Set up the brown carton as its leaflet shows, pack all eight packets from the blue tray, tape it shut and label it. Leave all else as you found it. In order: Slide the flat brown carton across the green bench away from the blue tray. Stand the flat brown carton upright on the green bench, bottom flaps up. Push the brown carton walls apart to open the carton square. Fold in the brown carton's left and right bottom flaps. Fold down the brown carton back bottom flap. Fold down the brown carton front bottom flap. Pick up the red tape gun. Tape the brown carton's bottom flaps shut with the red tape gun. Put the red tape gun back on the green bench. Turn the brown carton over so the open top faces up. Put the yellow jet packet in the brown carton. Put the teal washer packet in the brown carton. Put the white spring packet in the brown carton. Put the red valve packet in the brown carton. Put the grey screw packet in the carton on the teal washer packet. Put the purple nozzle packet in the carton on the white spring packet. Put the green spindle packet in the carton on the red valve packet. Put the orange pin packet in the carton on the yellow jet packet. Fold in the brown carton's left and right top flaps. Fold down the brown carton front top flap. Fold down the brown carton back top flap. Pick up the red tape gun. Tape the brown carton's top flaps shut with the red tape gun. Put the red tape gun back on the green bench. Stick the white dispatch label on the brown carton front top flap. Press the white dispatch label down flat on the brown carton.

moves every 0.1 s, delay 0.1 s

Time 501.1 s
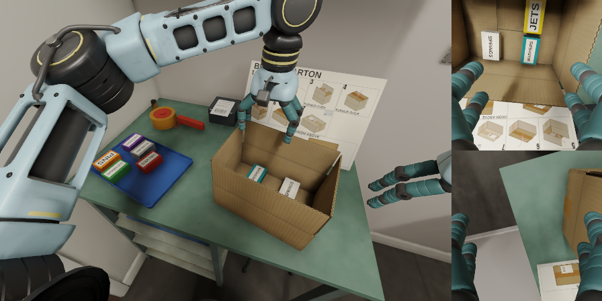C545 R575568285500600500415500552112t518434631i519566631m481566631r481434631e621547234 L513564337501600500408501540087t519552631i519448631m481448631r481552631e441528319 E518546

L414505521500485501500e430511493
L414509521500481501500e432513487
L414514522499475501500e435515482
L416521521499468501500e440519479
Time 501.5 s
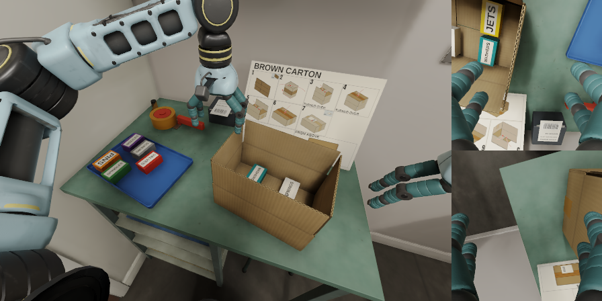C545 R575568285500600500415500552112t518434631i519566631m481566631r481434631e621547234 L486567344501600501402501521087t519552631i519448631m481448631r481552631e417533316 E518546

L419527521499461501500e445520476
L422532520499456501500
L425534519500454501500
L427535518500453501500
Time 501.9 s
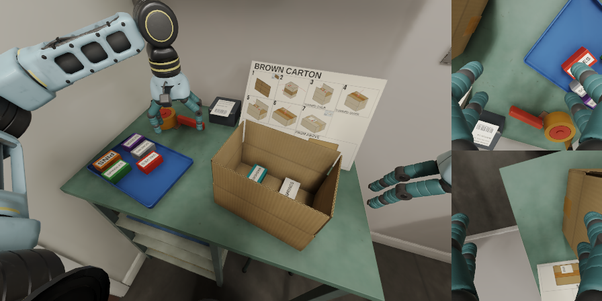C545 R575568285500600500415500552112t518434631i519566631m481566631r481434631e621547234 L461576351501600500403501476087t519552631i519448631m481448631r481552631e400540308 E518546

L428535518500453501500
L431538517500455501500
L438542515500460501500
L453545511500469501500
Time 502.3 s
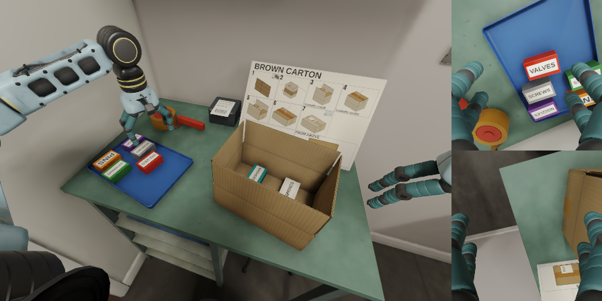C545 R575568285500600500415500552112t518434631i519566631m481566631r481434631e621547234 L439588357501600500427500432087t519552631i519448631m481448631r481552631e390546299 E518546

L470546506500480501500
L485538502
L494524500501496501500
hold
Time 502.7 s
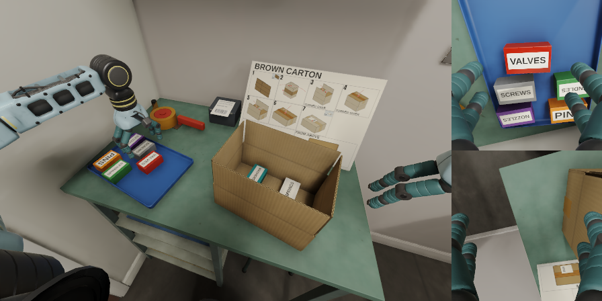C545 R575568285500600500415500552112t518434631i519566631m481566631r481434631e621547234 L431601359500600499440500420087t519552631i519448631m481448631r481552631e388550296 E518546

hold
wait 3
L501499499
L502499499
hold
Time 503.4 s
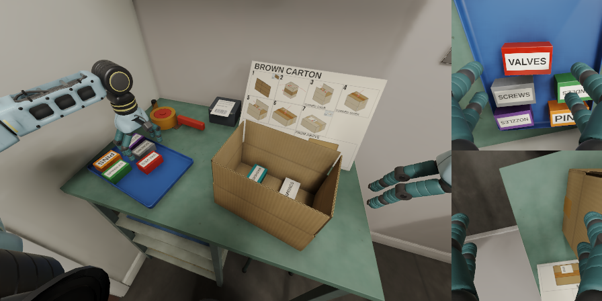C545 R575568285500600500415500552112t518434631i519566631m481566631r481434631e621547235 L431602359500600500440500420087t519552631i519448631m481448631r481552631e388550296 E518546

hold
hold
hold
L500514498500498500500
L500528498500496500500
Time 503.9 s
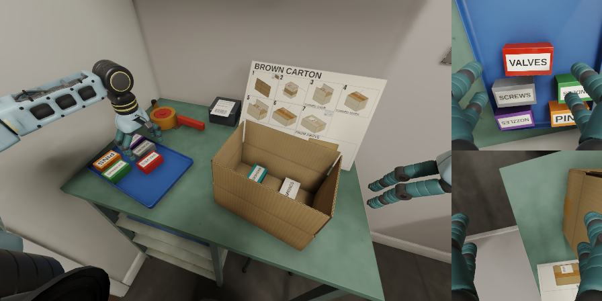C545 R575568285500600500415500552112t518434631i519566631m481566631r481434631e621547235 L431602359500600500440500420087t519552631i519448631m481448631r481552631e388550296 E518546

L500537498500495500500
L500536499500496500500
Re499500501 L500532499e501502502
L500528498
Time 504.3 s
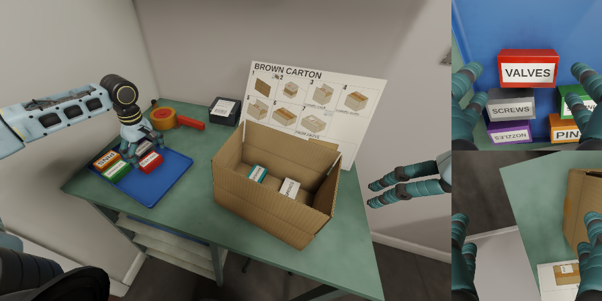C545 R575568285500600500415500552112t518434631i519566631m481566631r481434631e621547234 L431613359500600500444499417087t519552631i519448631m481448631r481552631e388552297 E518546

L500518498
hold
hold
L500500499t500494500i500505500m500505500r500495500
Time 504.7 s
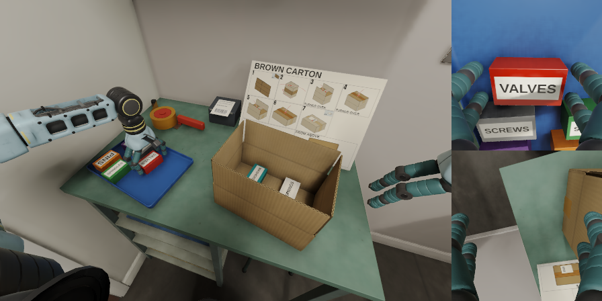C545 R575568285500600500415500552112t518434631i519566631m481566631r481434631e621547234 L431619359500600500445500417087t519552631i519448631m481448631r481552631e388552297 E518546

hold
Lt500494500i500505500m500505500r500495500
Lt500494500i500505500m500505500r500495500
Lt500494500i500505500m500505500r500495500
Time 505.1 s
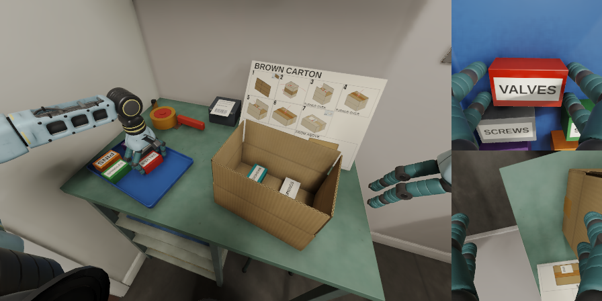C545 R575568285500600500415500552112t518434631i519566631m481566631r481434631e621547235 L431619359500600500445500417077t519546631i519453631m481453631r481547631e388552297 E518546

Lt500500501i500505500m500505500r500495500
Lt500501500i500501500m500505500r500495500
Lt500496500i500504500
Lt500490500i500511500m500511500r500488500
Lt500486499i500518499m500518499r500481499
Li500519499m500519499r500481499
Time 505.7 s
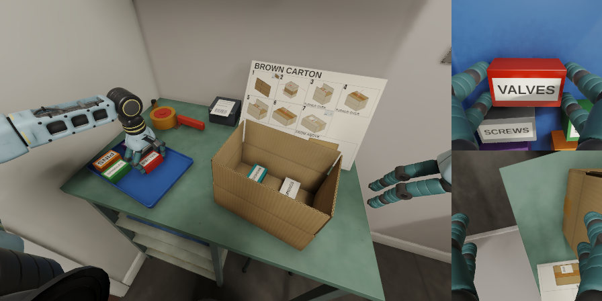C545 R575568285500600500415500552112t518434631i519566631m481566631r481434631e621547235 L431619359500600500445500417069t519542631i519456631m481456631r481542631e388552297 E518546

Lm500519499
Li500519499m500520499
hold
Lm500519499
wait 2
L500482499
L501463499500499500500
L505443497500495500500
L513433493500489500500
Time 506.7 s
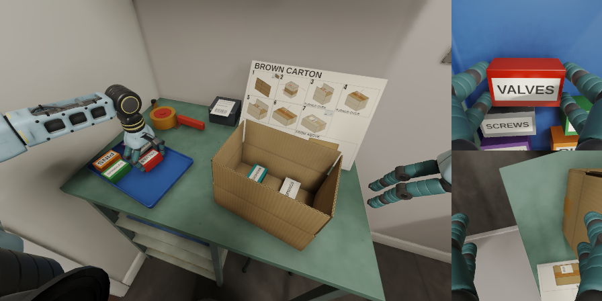C545 R575568285500600500415500552112t518434631i519566631m481566631r481434631e621547234 L431613359500600500445500416069t519542631i519456631m481456631r481542631e388551296 E518546

L527433486500478500500
L541439479500467500500
L551447474500458500500
L557453472500454500500e518481518
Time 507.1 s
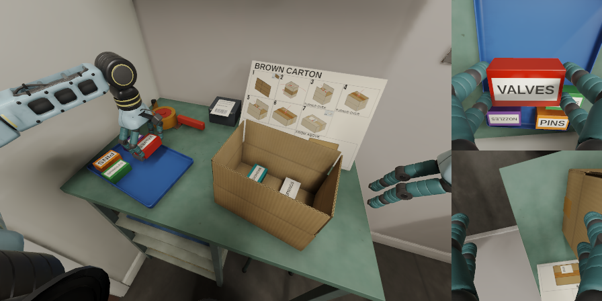C545 R575568285500600500415500552112t518434631i519566631m481566631r481434631e621547234 L440593355500600500468500405069t519542631i519456631m481456631r481542631e390547299 E518546

L558456471500452500500e522478520
L559458471500452500500e527476522
L561458470500452500500e532475523
L563459469500453499500e537473523
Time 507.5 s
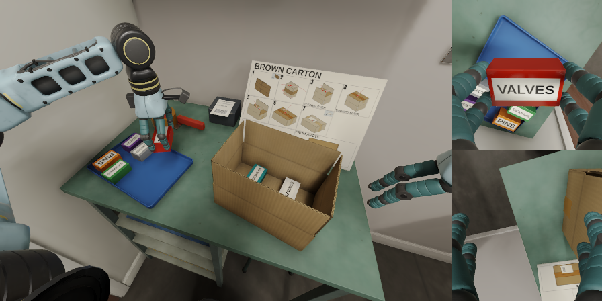C545 R575568285500600500415500552112t518434631i519566631m481566631r481434631e621547234 L458579346499600500521500402069t519542631i519456631m481456631r481542631e398540305 E518546

L567463466500456499500e542471522
L571468464500461499500e548470521
L574477463500469500500e554472520
L575484462500476499500e558474517
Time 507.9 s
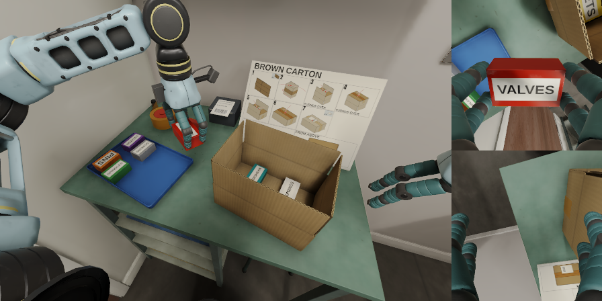C545 R575568285500600500415500552112t518434631i519566631m481566631r481434631e621547234 L480567336500600500564501423069t519542631i519456631m481456631r481542631e412530312 E518546

L576491462500483499500e562478514
L576495462500487499500e565480510
L576498462500490499500e569483506
L576499462500491499500e571486501
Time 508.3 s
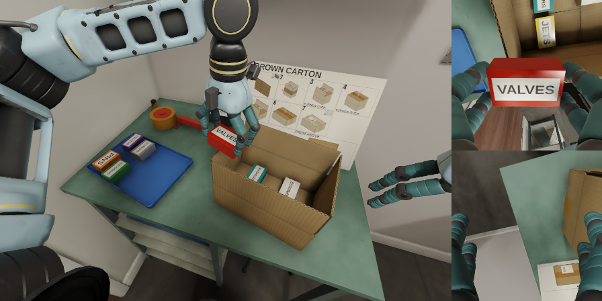C545 R575568285500600500415500552112t518434631i519566631m481566631r481434631e621547234 L504565324499600500578501437069t519542631i519456631m481456631r481542631e433523316 E518546

L574505462500491499500e570490496
L569515464500491499500e566497494
L552536473e549508497
L533556482500496499500e531519503
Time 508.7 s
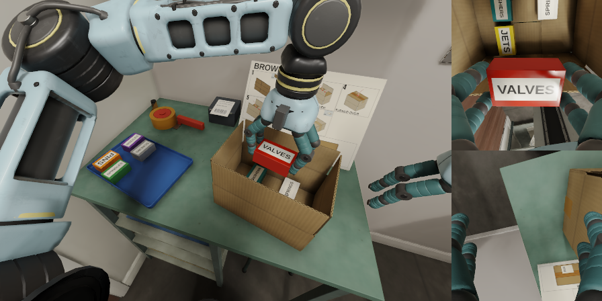C545 R575568285500600500415500552112t518434631i519566631m481566631r481434631e620547235 L527567313499600500584501445069t519542631i519456631m481456631r481542631e454521315 E518546

L514571492e514527509
L504577496e507530511
L500579498e505532511
L499577498e506532509
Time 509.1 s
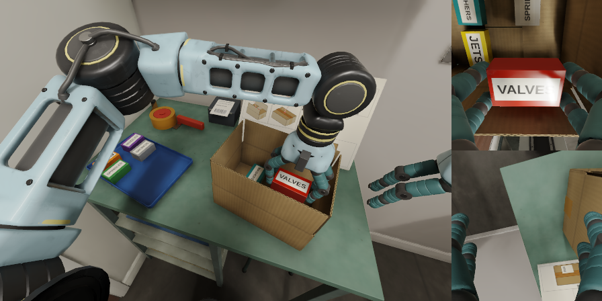C545 R575568285500600500415500552112t518434631i519566631m481566631r481434631e620547235 L534590310499600500585501447069t519542631i519456631m481456631r481542631e458530317 E518546

L499567498500500499500e506529507
L499555498e506525505
L498542498e505519503
L498531499
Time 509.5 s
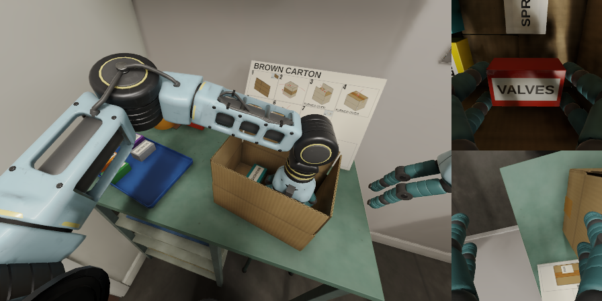C545 R575568285500600500415500552112t518434631i519566631m481566631r481434631e620547234 L534611310499600500585501447069t519542631i519456631m481456631r481542631e460538319 E518546

L498519499
hold
hold
hold
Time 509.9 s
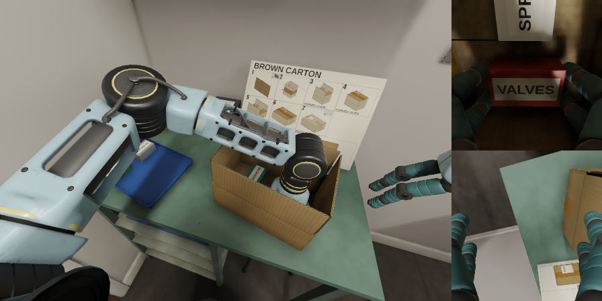C545 R575568285500600500415500552112t518434631i519566631m481566631r481434631e620547234 L534618310500600500585500447069t519542631i519456631m481456631r481542631e461540320 E518546

hold
hold
hold
L497499500
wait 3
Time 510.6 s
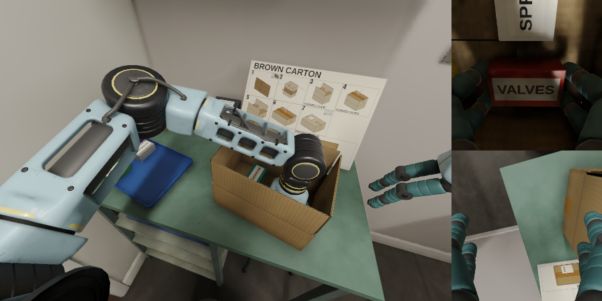C545 R575568285500600500415500552112t518434631i519566631m481566631r481434631e620547234 L533618310500600500585500447069t519542631i519456631m481456631r481542631e460541320 E518546

hold
Lt500491500i500514499m500514499r500487499
Lt500497500i500505500m500505500r500496500
Lt500501500i500499500m500499500r500501500
Lt500503500i500497500m500497500r500503500
Lt500505500i500495500m500495500r500505500
Lt500508500i500492500m500492500r500507500
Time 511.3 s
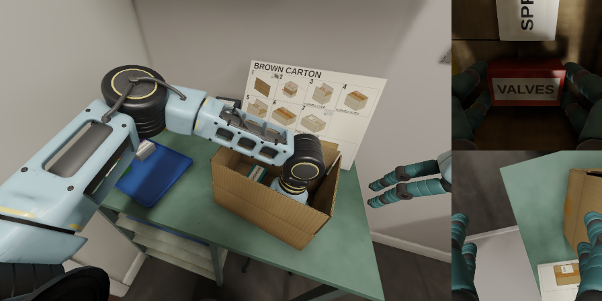C545 R575568285500600500415500552112t518434631i519566631m481566631r481434631e620547234 L533618310500600500585500447075t519545631i519454631m481454631r481545631e460540320 E518546

Lt500506500i500496500m500495500
Lt500503500m500498500
L499497500
L499481499
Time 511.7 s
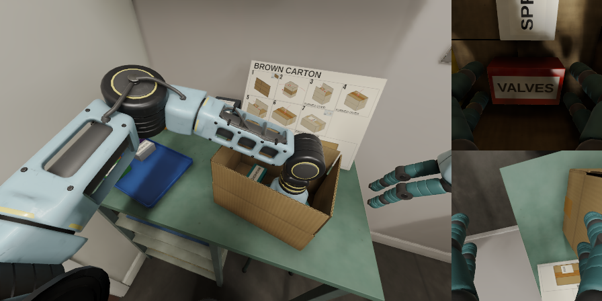C545 R575568285500600500415500552112t518434631i519566631m481566631r481434631e620547235 L533618310500600500585500447086t519551631i519449631m481449631r481551631e460540320 E518546

L499461499
L499439499
L499425499e492467493
L499416499
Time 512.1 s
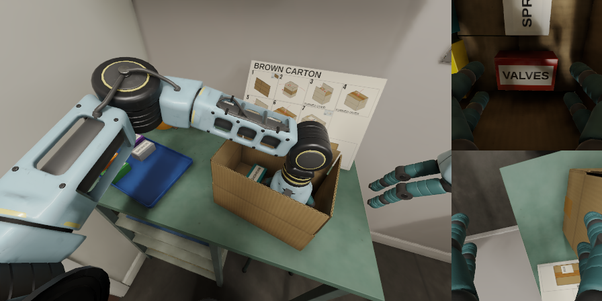C545 R575568285500600500415500552112t518434631i519566631m481566631r481434631e620547234 L533605310500600500585500447086t519551631i519449631m481449631r481551631e458534319 E518546

L497413499t500501500i500498500m500499500r500502500
L492414502500501500500
L483419507500503500500t500501500r500501500
L463439519500506500500e468481496
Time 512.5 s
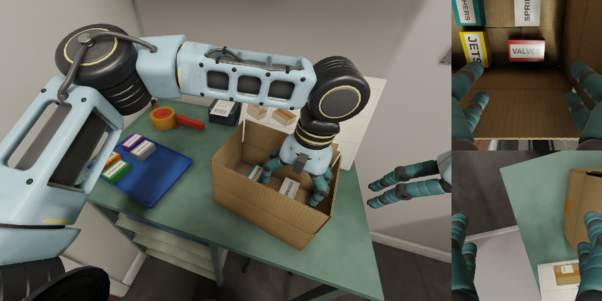C545 R575568285500600500415500552112t518434631i519566631m481566631r481434631e620547235 L532577311500600501585500447087t519552631i519448631m481448631r481552631e455523316 E518546

L443462531499509501500e450493502
L427483539499511501500e436504504
L420494543499513501500
L419500543500513501500
